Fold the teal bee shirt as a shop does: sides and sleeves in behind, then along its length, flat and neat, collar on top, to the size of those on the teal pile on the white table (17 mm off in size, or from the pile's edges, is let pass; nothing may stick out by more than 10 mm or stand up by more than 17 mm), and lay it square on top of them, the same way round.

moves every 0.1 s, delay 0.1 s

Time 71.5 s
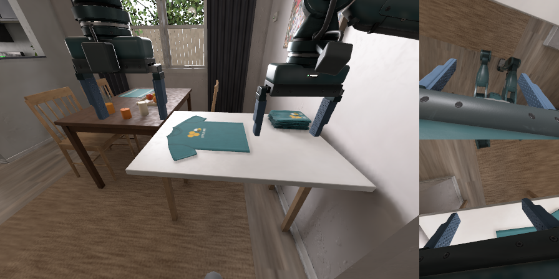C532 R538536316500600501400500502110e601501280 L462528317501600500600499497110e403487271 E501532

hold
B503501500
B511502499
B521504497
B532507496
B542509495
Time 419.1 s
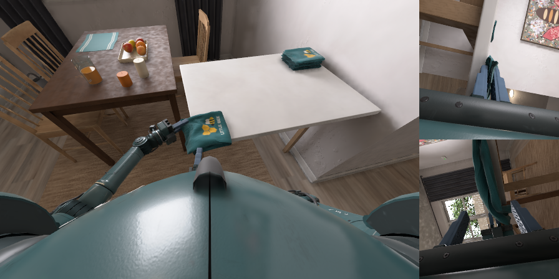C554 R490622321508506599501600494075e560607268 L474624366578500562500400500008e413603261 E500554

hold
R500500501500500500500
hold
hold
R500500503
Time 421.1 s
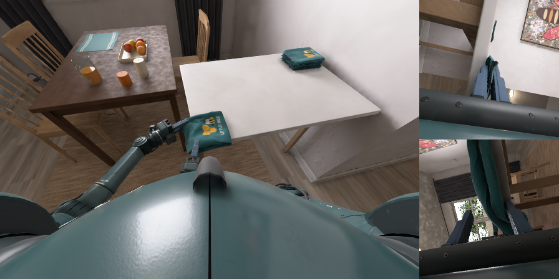C554 R486621332512500599500600500058e552605272 L474624366578500562500400500008e413603261 E500554

R491496498
R491496498
R493498499
R496499500
R498499500
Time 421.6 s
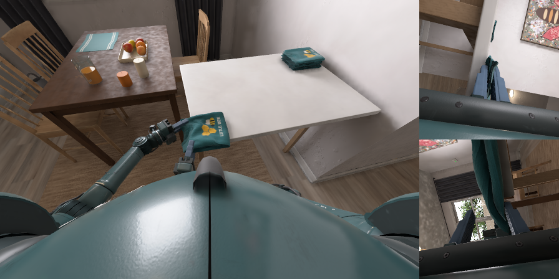C554 R482620331512500599500600500053e549605272 L474624366578500562500400500008e414603261 E500554

R499499500500500500497
hold
hold
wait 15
R499500501
R499500503500500500497
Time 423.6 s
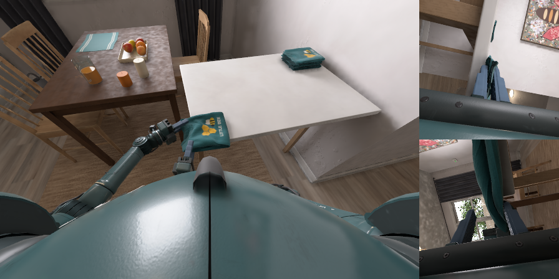C554 R481619331512500599500600500050e548604272 L474624366578500562500400500008e413603261 E500554

R499500505
R499500506
R498500507
R498500507
R499500505
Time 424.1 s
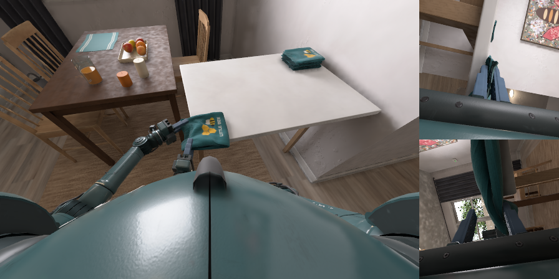C554 R481619334512500599500600500047e547604273 L474624366578500562500400500008e414603261 E500554

R499500504
hold
hold
hold
hold
R500501500500500500495
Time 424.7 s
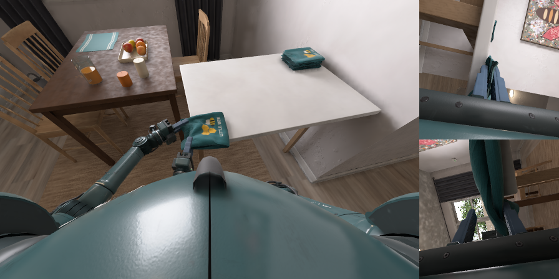C554 R480619335512500599500600500047e547604273 L474624366578500562500400500008e413603261 E500554

R500502500
R500503500500500500494
R500504500
R500504500500500500494
R500504499
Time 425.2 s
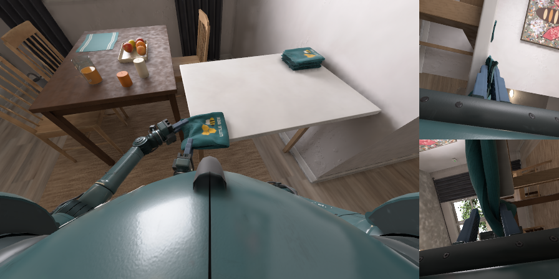C554 R480621335512500599500600500029e546604273 L474624366578500562500400500008e414603261 E500554

R500505499500500500494
R500505500
R500503500500500500494
R500502500e500499503
R500503500500499500494
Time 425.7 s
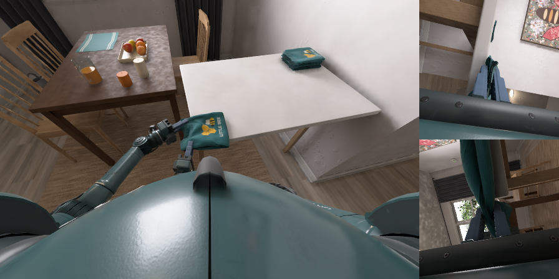C554 R480623335512500599500600500018e546604272 L474624366578500562500400500008e414603261 E500554

R500503501
R500502500500500500497
hold
R500500500499500500497
hold
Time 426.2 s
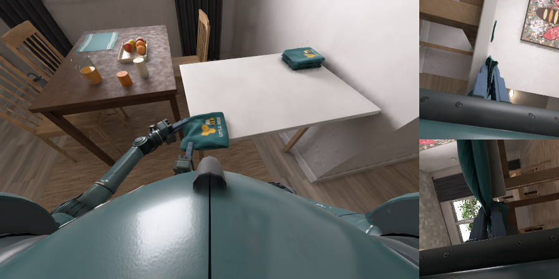C554 R480624335512500599500600500007e546604273 L474624366578500562500400500008e413603261 E500554

hold
R500500499
R501500498
R502500497
R502500497
R501500496
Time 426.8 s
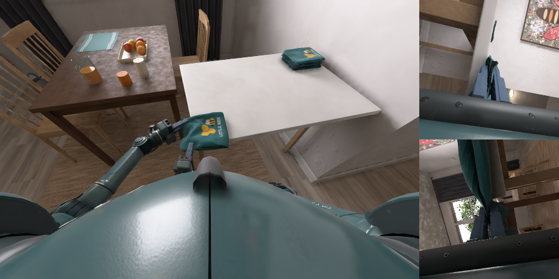C554 R481624335511500599500600500007e547604273 L474624366578500562500400500008e413603261 E500554

R501499496
R502499497
R502500498
hold
hold
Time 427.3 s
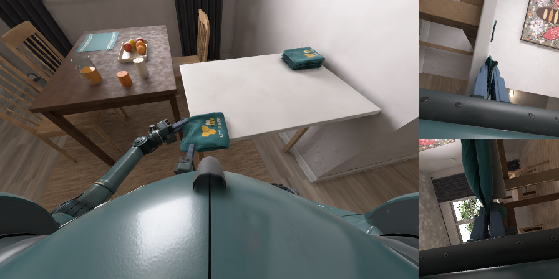C554 R482623333512500599500600499007e548604272 L474624366578500562500400500008e413603261 E500554

hold
R499498500500500501500 L500497500500500501500
R499495500500500503500 L500494500500500502500
R500492501500500505500 L500491501499500504500
R501490502500501505500 L500488502499500506500
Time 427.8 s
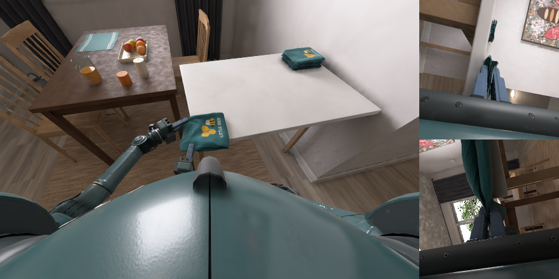C554 R481622333511501599497600499007e548604272 L474622366578502562502400500008e412603261 E500554

R500487503499500506500 L500486503500500506500e479486508
R500486503499500507500 L500485503500500506500e479484509
R501486504500500507500 L500484503499500507500e480483510
R501485504500500507500 L501483503499500507500
R501485504499500507500 L501483504499500506500
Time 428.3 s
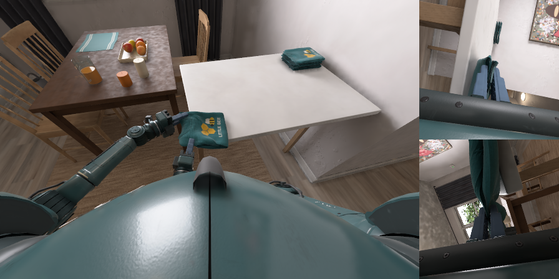C554 R482615335511503599485599498007e550604273 L474614368577513562515401502008e402596265 E500554

R502485505499500507500 L501483505499500505500
R502484506499500506500 L502483506499500505500
R502484506499500507500 L503482506499500505500
R503484506499499507500 L502482506499500506500
R504483507499499507500e506496507 L502482506499500506500
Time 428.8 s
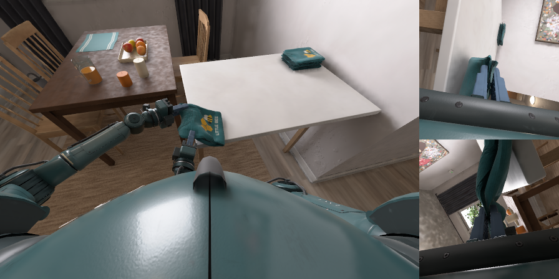C554 R483605338510507599471596496007e553603275 L475603371575522562526403504008e391580276 E500554

R504483508499500507500e505496508 L503482507499500505500
R504483508499500507500 L504482508499499505500
R505484508499500506500 L504483507499499505500e494450526
R505485507499500506500 L503484507499500505500e498451523
R504488506499500505500 L502488506499500504500e501458519
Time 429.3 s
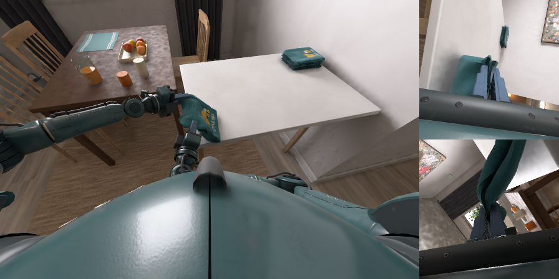C554 R485597342508510599460592494007e555601278 L477595375572529562534406505007e387561286 E500554

R502492504 L501492504
R501495503500500501500 L500496502499500501500
hold
hold
hold
hold
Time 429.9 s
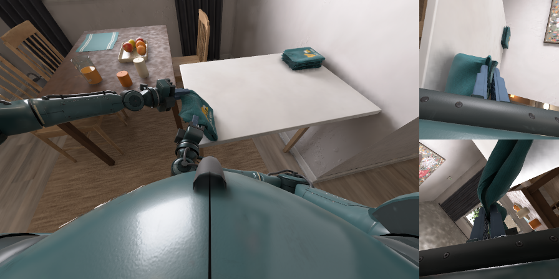C554 R486594343508511599457590493007e555600280 L478591376572532562537407506007e388549292 E500554

hold
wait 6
R501495502500499502500 L500494502500499501500
R502488504499498503500 L500488504499499502500
R503481508498498504500 L499480507499499503500
R502476511498498505500 L498476509498498504500
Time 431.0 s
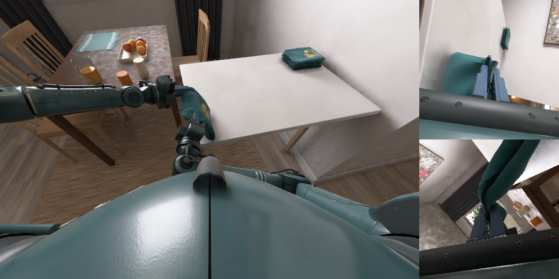C554 R487589345505513599454588491007e557600281 L478586378570534562539408507007e389538295 E500554

R502474513499498506500 L496472513498497505500
R501473514499497506500 L496471514498497505500
R499474515498497506500e501489513 L496473515498497505500
R498476516498497506500 L496476516498497505500
R497479517498496505500 L496479516499497504500
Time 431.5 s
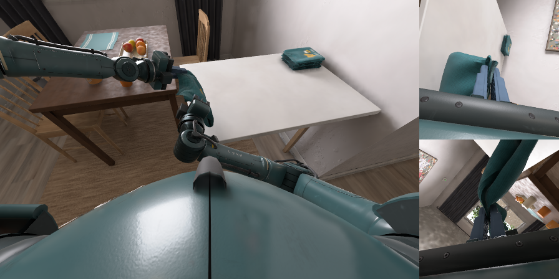C554 R487575353498516599445582485007e557595287 L476572385563543565546412513007e396517298 E500554

R496482517498496504500 L495482517499497503500
R494483518499496503500 L493483517499496502500
R493484519500496501500 L491484518500495501500
R492485520500495500500 L488485518500495500500
R489486521500495501500 L485485519500495500500
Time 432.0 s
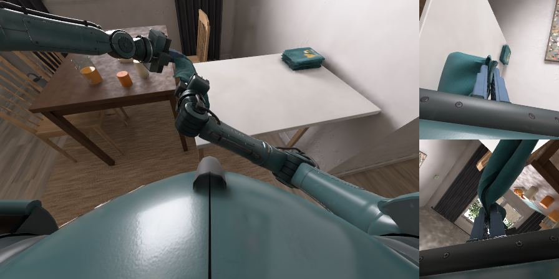C554 R484566363490518598443580479007e555590293 L471562395557545569547414517007e400512299 E500554

R487487521500495501500 L482486519500496500500
R485486521500495500500 L480486520500496501500
R485488523500496500500 L478488520500495501500
R483490523500496501500 L477490520500495500500
R481491523500495501500 L475491521500495500500
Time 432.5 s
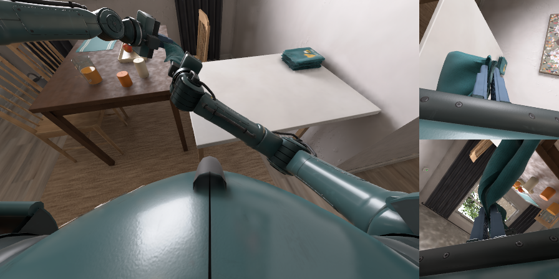C554 R476560374482518597444579475007e551584298 L462556404551545573546414521007e399514299 E500554

R480492524500495500500 L473492522500495501500
R480493523500495500500 L473494521500495501500e504508505
R481495521500496501500 L475496519500496500500e505508506
R484497517500497501500 L480497515500497500500
R489499512500498500500 L486499511500498500500
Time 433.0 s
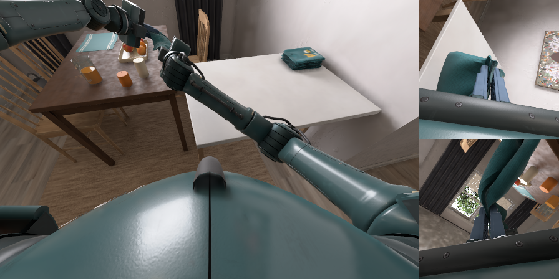C554 R465556387474518595446579470007e542574303 L447552416545546577545414525007e401520302 E500554

R495500506 L493499506
R499500502 L498500502500499500500
hold
hold
hold
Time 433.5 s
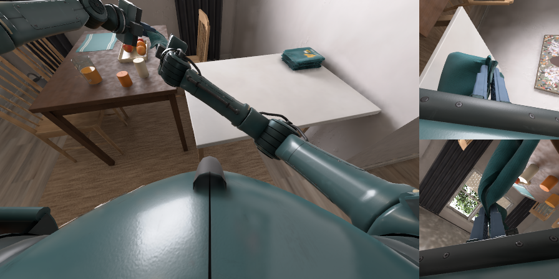C554 R464556389473518595446579470007e540573303 L445552417544546577544414525007e401521302 E500554

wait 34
R504500502 L504500502
R508500505 L508500505
R513500508 L513500508
R516500511e514496505 L516500511
R519500513e516496505 L520500513
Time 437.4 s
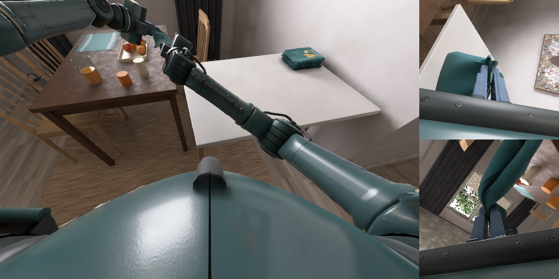C554 R469556392473518595446579470007e545573305 L450552421544546577544414525007e407522306 E500554

R521500514 L521500514
R520500513499499500500 L519500513
R518500511 L517500511
R514500509500500500500 L514500509
R510500506 L510500507
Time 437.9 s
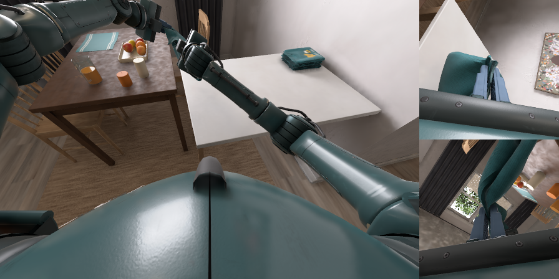C554 R478556399472518594447579469007e552572306 L460552427544546577544414526007e419525311 E500554

R505500503
R501500501
hold
L500499500
hold
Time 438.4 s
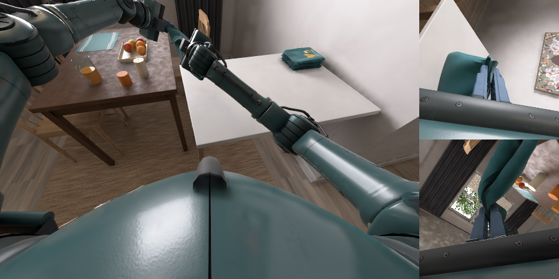C554 R480556400473518594447579469007e553572306 L461552428544546577544414526007e421526312 E500554

Re492508495
R499499500e484515490
Re479518487
Re477518485
R500500499e476515484
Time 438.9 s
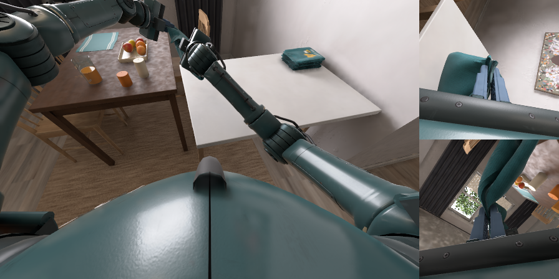C554 R480556400473518594447579469007e544579301 L461552428544546577544414526007e421526312 E500554

R499499499e475512484
Re475510485
hold
hold
hold
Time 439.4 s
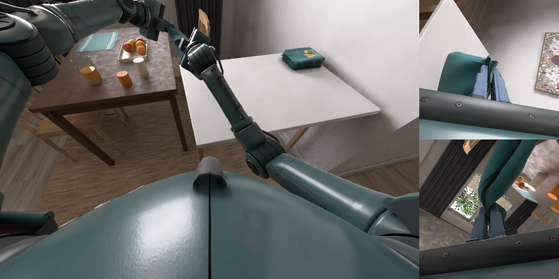C554 R480556399473518594447579469007e535582295 L461552428544546577544414526007e421526312 E500554

hold
hold
hold
hold
hold
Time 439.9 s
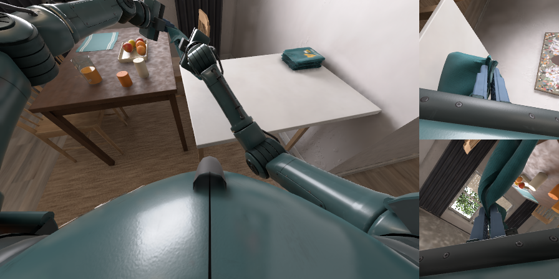C554 R480556399473518595447579469007e535582295 L461552428544546577544414526007e421526312 E500554

hold
B501499500
B502497499
B504495498
B507492498
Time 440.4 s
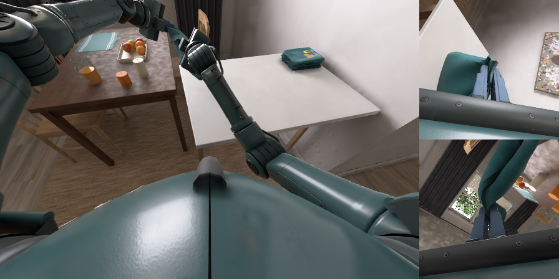C554 R480556399473518595447579470007e535582296 L461552428544546577544414526007e421526312 E500554

B510489497
B512487496
B514484495
B516482494
B518479493
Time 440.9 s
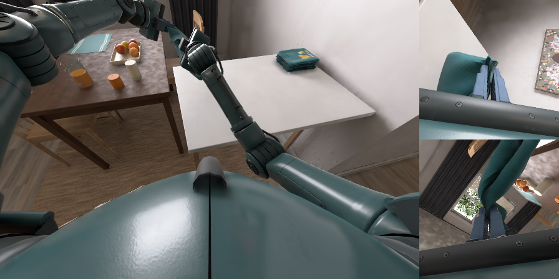C554 R480556399473518595447579470007e535582296 L461552428544546577544414526007e422526312 E500554

B520477492
B521475492
B523473491
B526471491
B527469490
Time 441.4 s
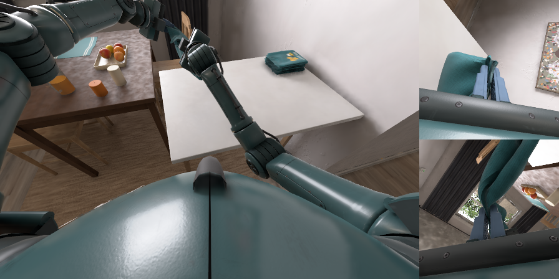C554 R480556399473518595447579470007e534582294 L461552428544546577544414526007e420526310 E500554

B528467489
B529466489
B531465489
B532463488
B533462488
